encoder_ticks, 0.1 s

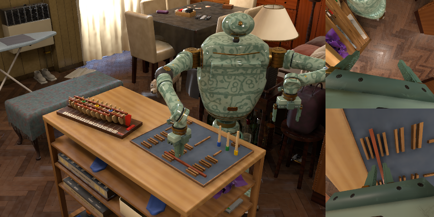R joints 103 34 -113 57 -101 88 130, 619 -327 52, 0 0 -100, -69 72 0, 18. L joints 98 60 -93 132 120 -106 105, 371 234 95, 0 0 -100, 0 100 0, 110. Torso joints 304. Base. Camera 1999 -391 1016, -88 -1 -47, 0 100 -1
3215,2440,758,2696,898,3054,3527,18,3159,2734,987,3549,3419,845,3244,110,304,0,0,2048

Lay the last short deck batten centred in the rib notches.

3203,2435,761,2687,899,3045,3526,18,3159,2734,987,3548,3419,845,3244,110,304,0,0,2048
